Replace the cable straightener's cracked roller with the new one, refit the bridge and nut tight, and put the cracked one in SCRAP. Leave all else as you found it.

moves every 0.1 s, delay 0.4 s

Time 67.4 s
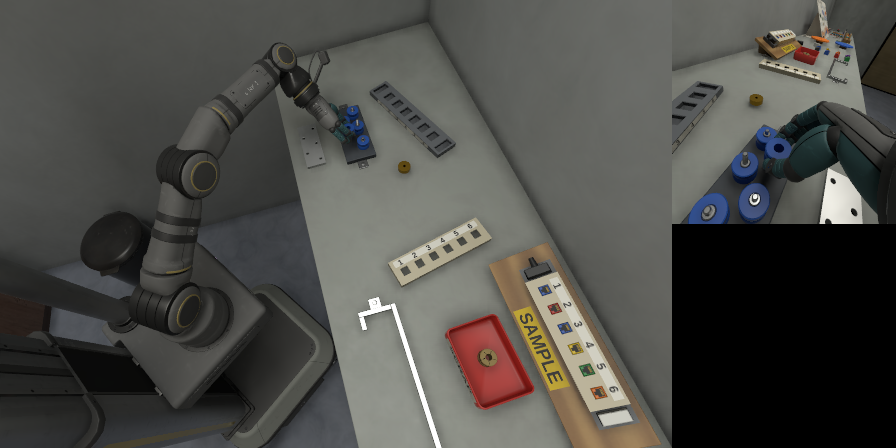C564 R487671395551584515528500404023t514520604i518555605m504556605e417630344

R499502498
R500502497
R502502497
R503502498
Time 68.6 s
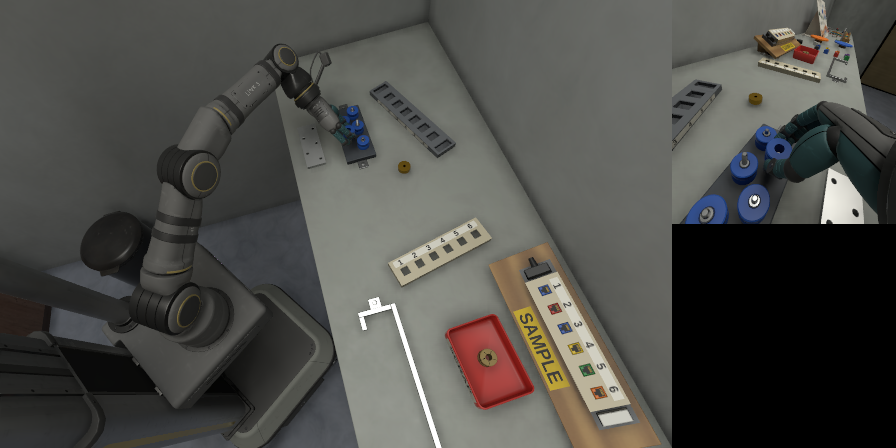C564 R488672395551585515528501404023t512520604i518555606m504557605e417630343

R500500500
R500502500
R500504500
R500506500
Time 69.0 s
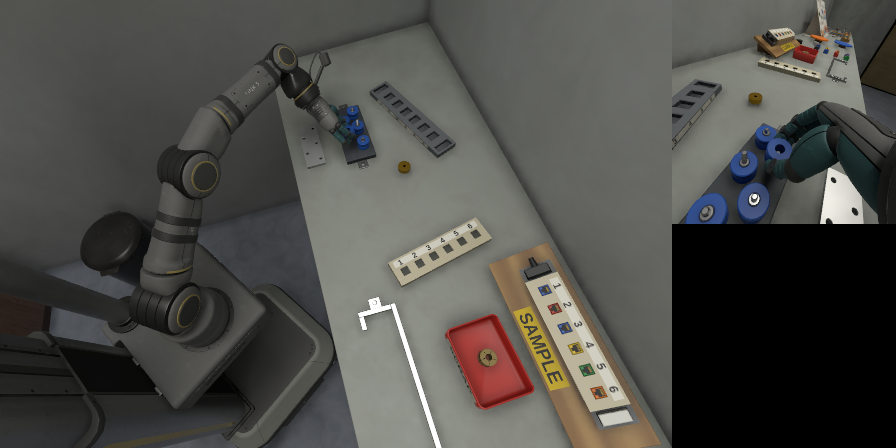C564 R487672395551585515528501404023t512521604i518555606m504557605e417630344

R500506500
R500506500
R500505500
R500506500t504520494m500493498
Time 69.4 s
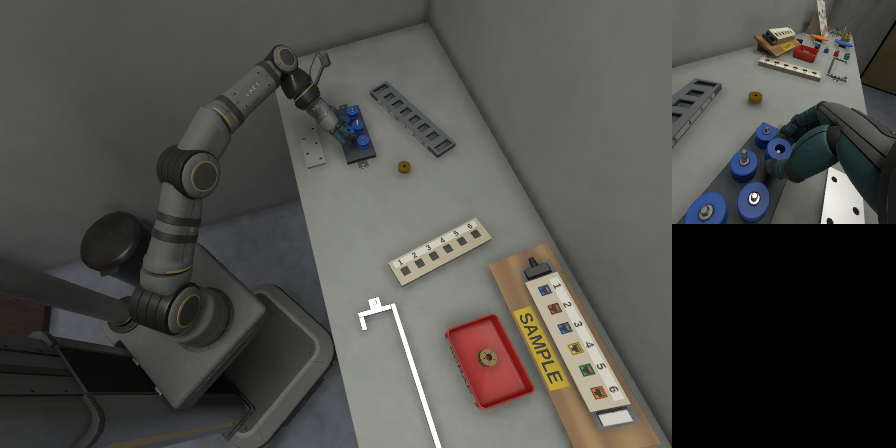C564 R487673395551585515528501404023t512521604i518555606m504557605e417630344

R500506500
R500506500
R500505500
hold
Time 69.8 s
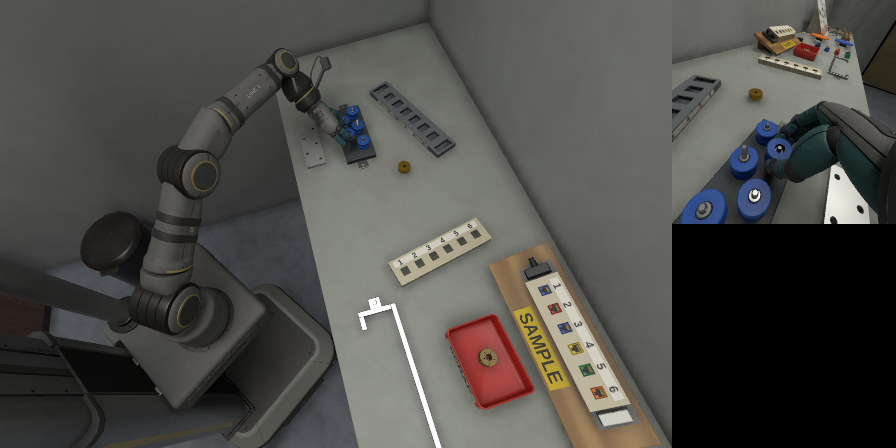C564 R487675395551585515528501404023t512521604i518555606m504557605e416630344

hold
R500500500
hold
hold
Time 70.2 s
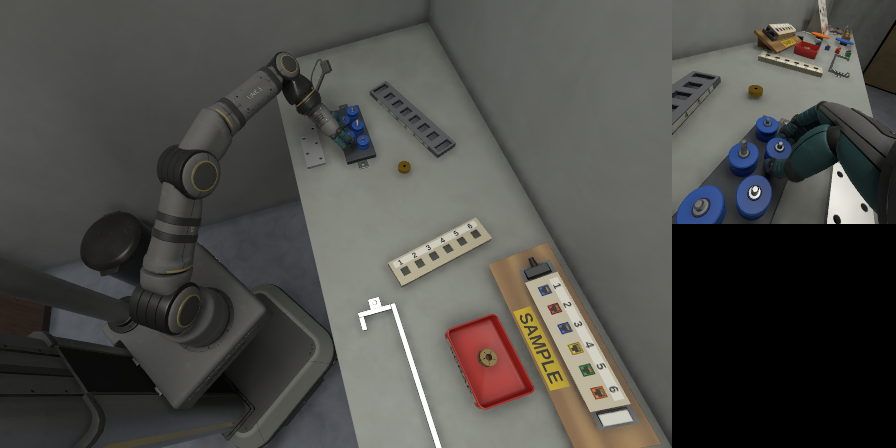C564 R487677395551585515528501404023t513521604i518555606m503557605e416630344

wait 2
Rt501511498i499492498m501497500
Rt501500500i500499500m500499500
R500501501t500499500i500501500m500501500
Rt500499500i500501500m500502500
Rt500498500i500501500m500502500
Rt500497500i500502500m500503500
Rt499495500i500507499m500507500
Ri500508499m500508500
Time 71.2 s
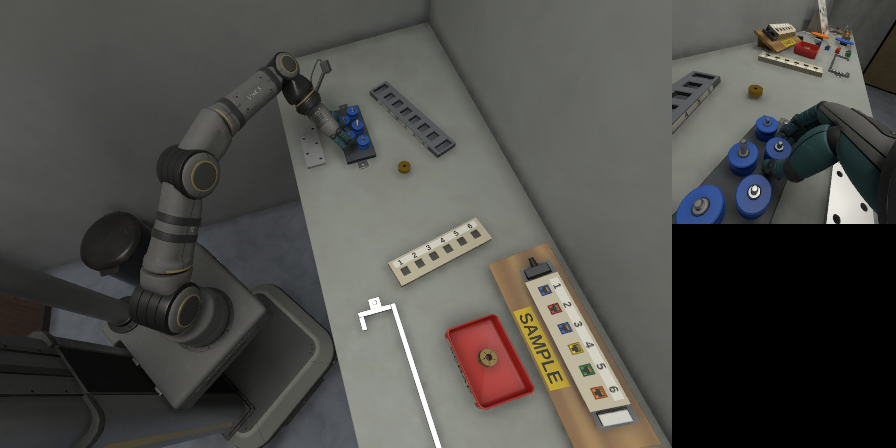C564 R487677395551585515528501404026t514519605i518558606m503558605e416630344

Ri500505499m500508501
Ri500501500m499506501
Ri500499500m499505501
hold
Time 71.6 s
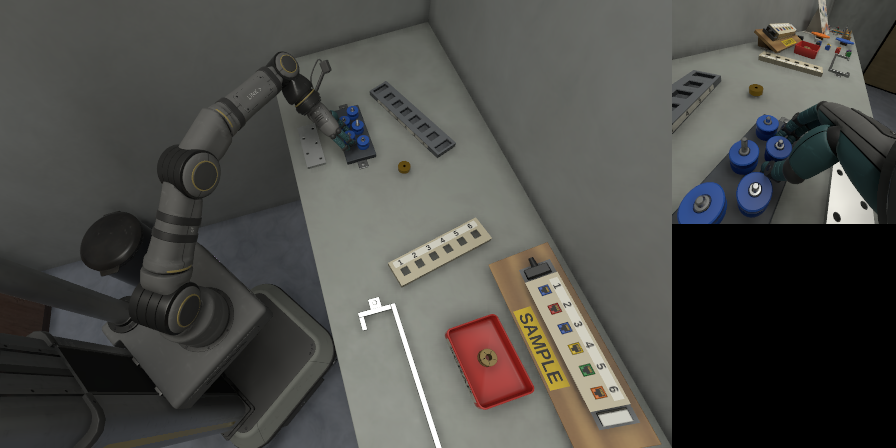C564 R487677395551585515528501404034t513516605i518562606m504562604e416631344

R501497499i500499500
R501491499
R501483499
R501475500m500496500
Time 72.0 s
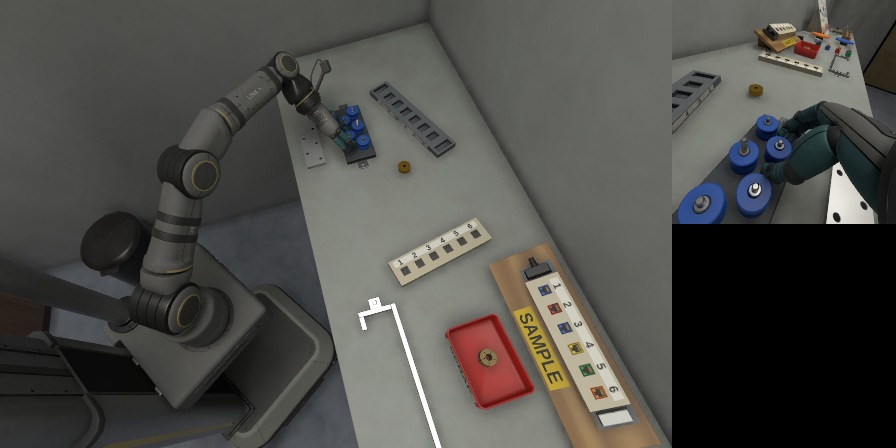C564 R487677395551585515528501404038t513515605i518565605m503566605e416631344

R499471500499497500500m501495500
R497472499497492501500t500501500
R493478499495487503500
R491488499494483504500m500499500
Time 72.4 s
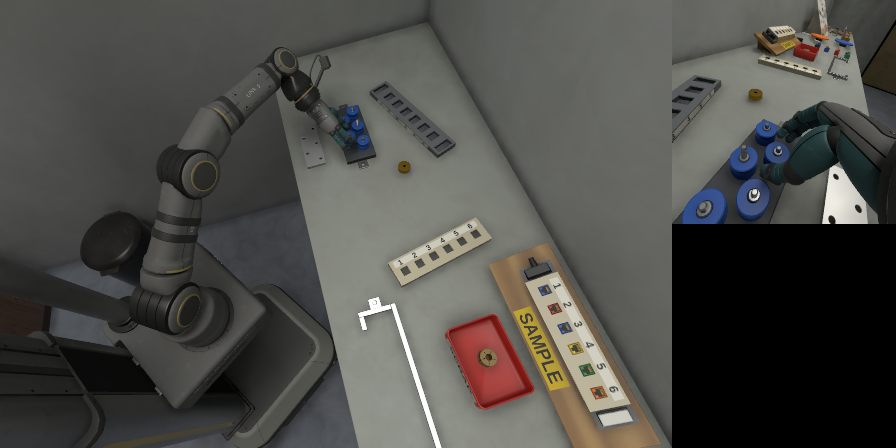C564 R487673395551585515528501404041t513514605i518564605m503570605e416630344

R490495499493481504500
R490499499493480504500
R490499499493480503500
R490500499493480504500
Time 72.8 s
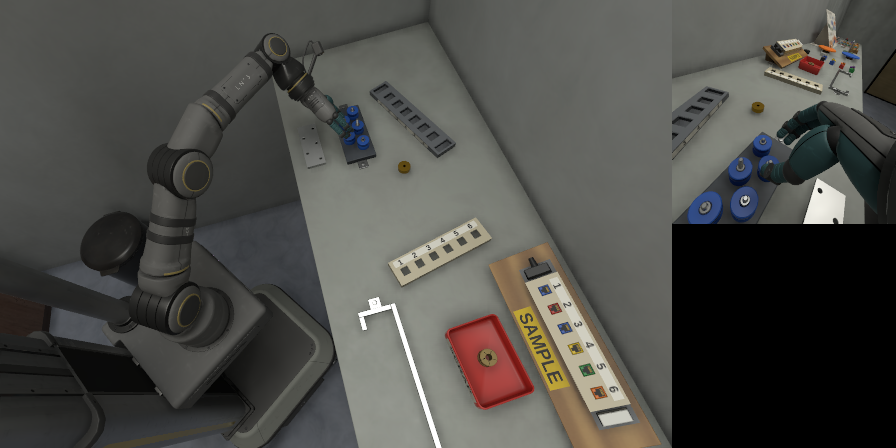C564 R485664395547587517538498408038t513515605i518564605m504565605e415626341

R490500500493480504500
R490500500493480504500
R490500500493480504500
R490500499493481504500
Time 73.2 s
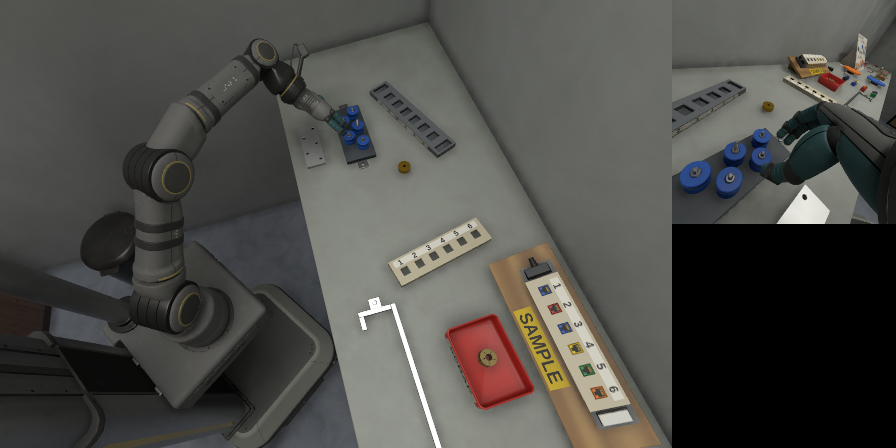C564 R481663395538590520561492421037t513515605i518564605m504564605e411618336

R491500499493481504500
R491499500492480504500
R490499500492480504500
R490500500493480504500
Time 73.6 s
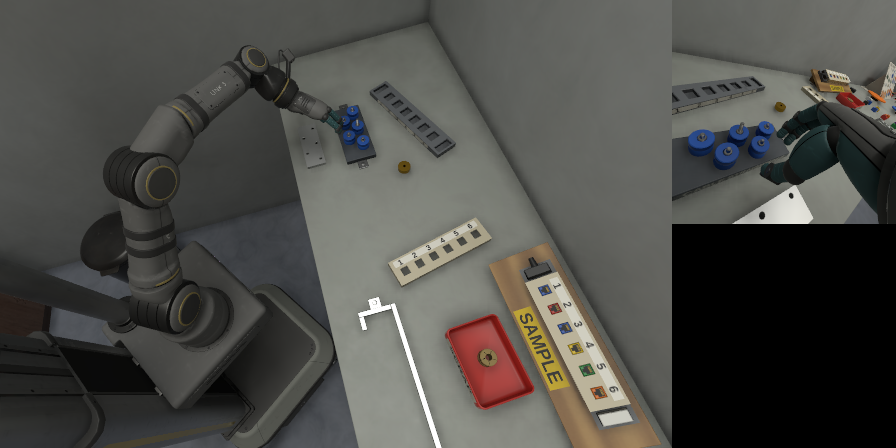C564 R477664395528594520579490440037t513515605i518564605m504564605e409612330

R490500500493481504500
R490500500493481504500
R490500500493480504500
R490500500493480504500
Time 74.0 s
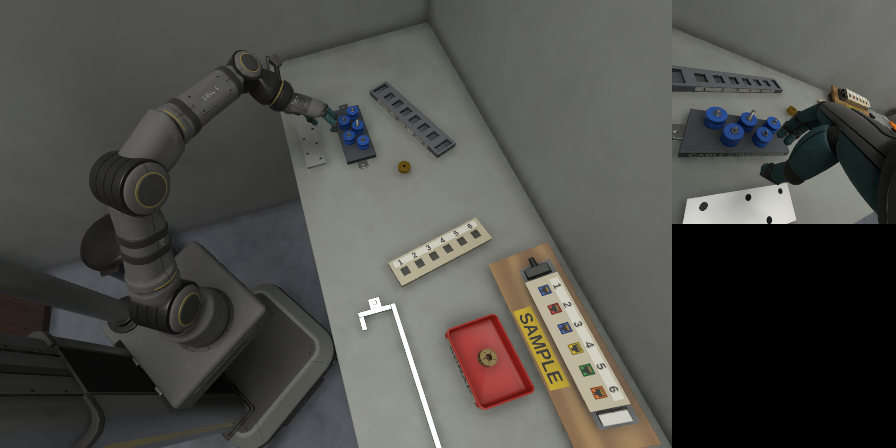C564 R473664395518597516592489463037t513515605i518564605m504564605e407609325

R490500500493480504500
R490500501493480504500
R491503500493481504500
R491507501493483504500
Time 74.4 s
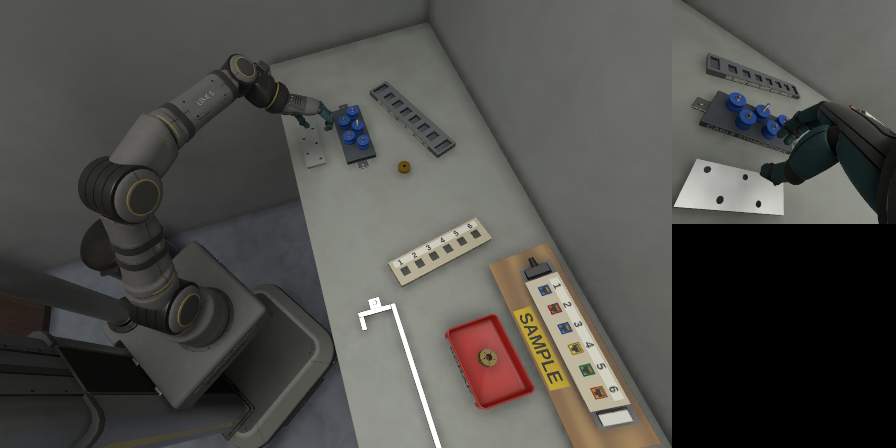C564 R469664395510599511599492488037t513515605i518564605m504564605e407606320

R493512500495487503500
R496517500497492502500
R498516500499496501500
hold
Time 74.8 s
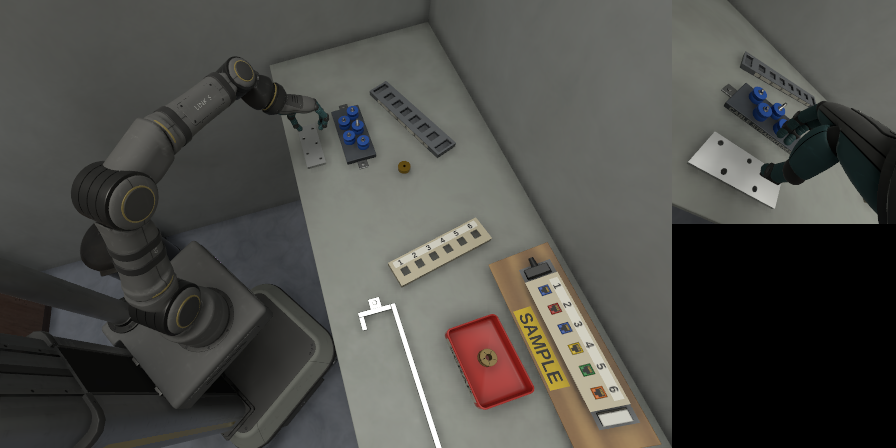C564 R464665395503600504599497514037t513515605i518564605m504564605e407604317

hold
hold
R501508500t500497500i500503500m500503500
R500515500t500491500i500508500m500508500
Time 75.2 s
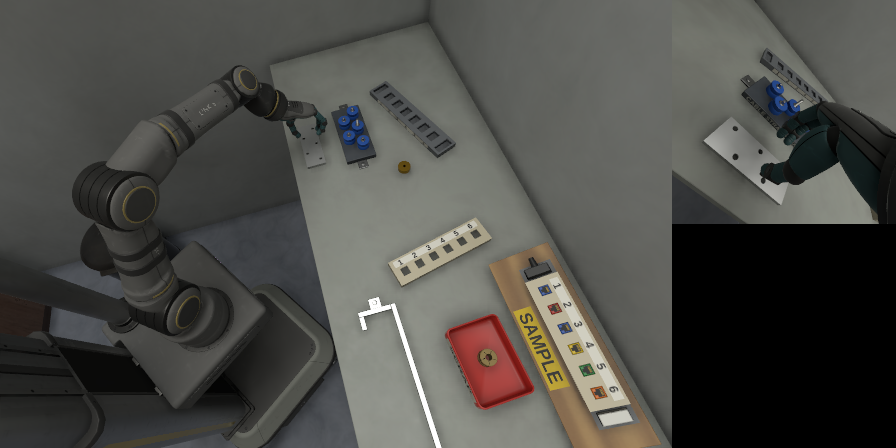C564 R463670395500600500597500524037t513515605i518564605m504564605e407604316

R500519500t500488500i500512500m500512500
R500516500t500490500
R500514500
R500512499
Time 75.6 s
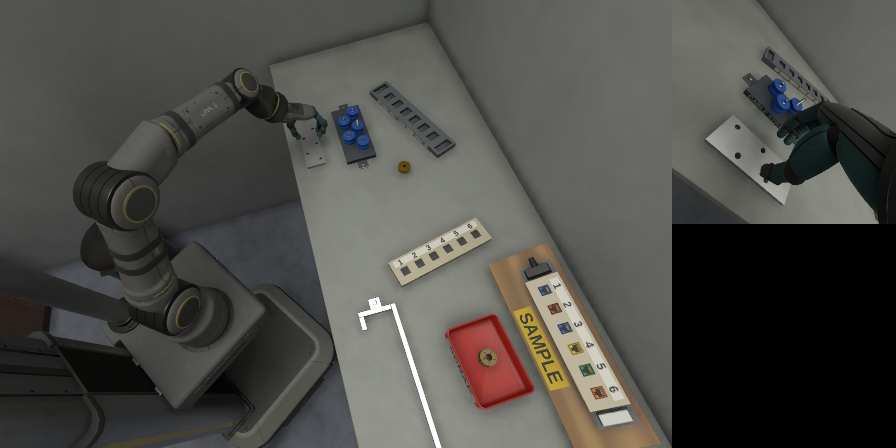C564 R463672395500600500597500524040t513514605i518566605m504566605e407604317

R501511499500501500500
R501510500
hold
hold
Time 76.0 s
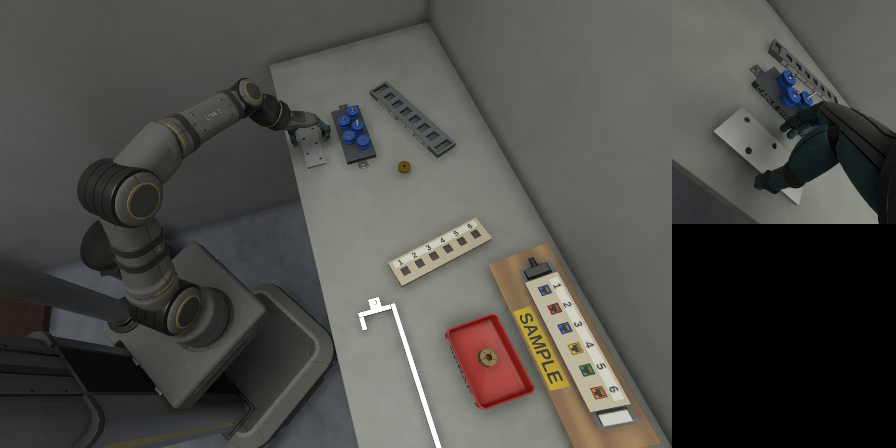C564 R462678396500600500597500524061t513503605i518576605m504576605e408605318

hold
Rt500502500i500497500m500497500
Rt500504500i500495500m500495500
Rt500504500i500495500
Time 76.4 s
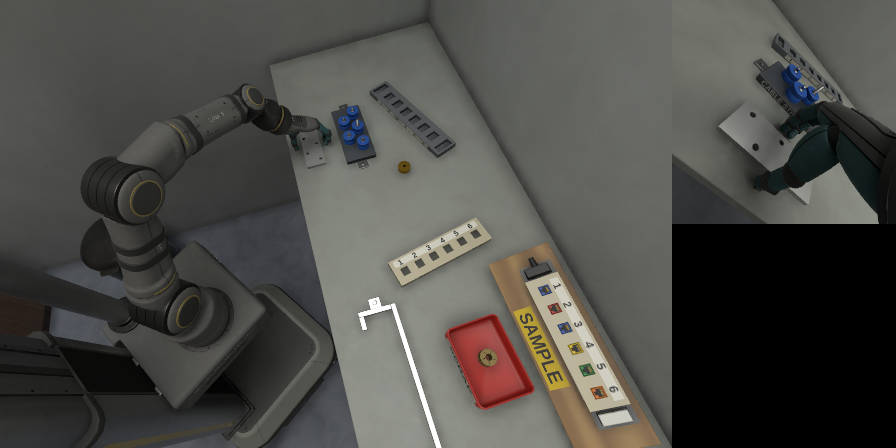C564 R462681396500600500597500523062t513502605i518576605m504577605e408606320

Rt500504500i500495500m500495500
Rt500504500i500495500m500495500
Rt500504500i500495500m500495500
Rt500504500i500495500m500495500
Rt500504500i500501500m500495500
Rt500499500i500501500m500495500
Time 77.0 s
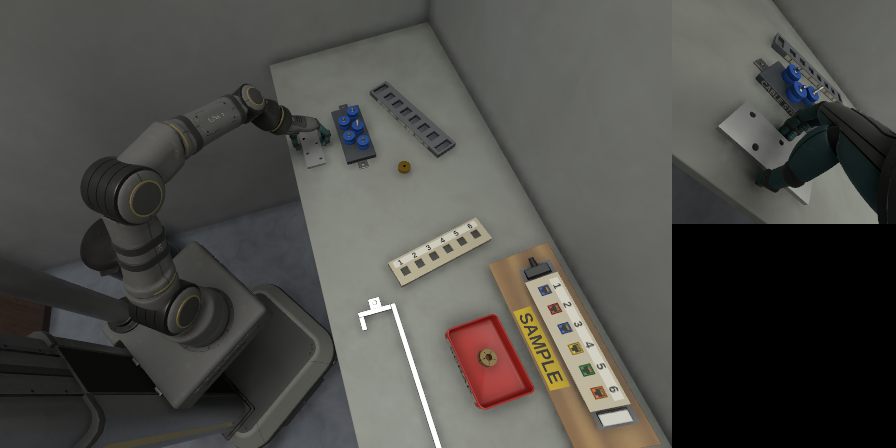C564 R462681396500600500597500523052t513506605i518570605m504571605e408606320

Rt500509499i500494499m500497499
Rt501520497i500486498m500494498
Rt502529494i499482497m500492498
Rm500491498
R501495500t502529493i499481496m500489497
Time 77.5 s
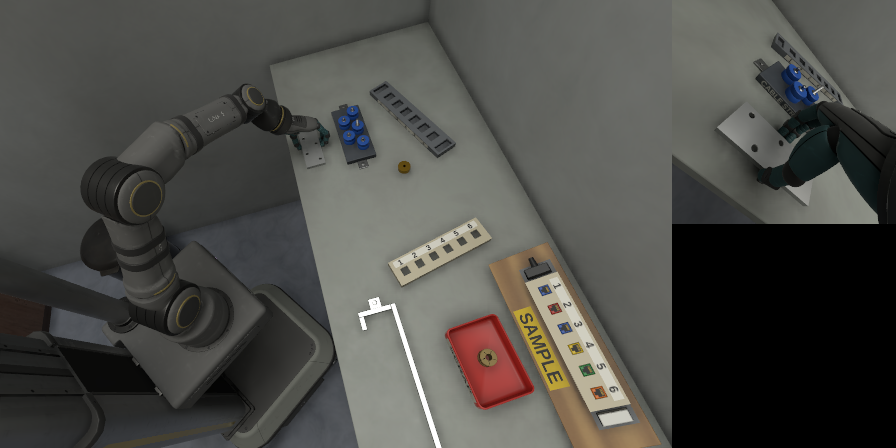C564 R462681396500600500597500523047t513509605i518568605m504567606e408606320

R501489499
R501480499
R501473500
R505466501
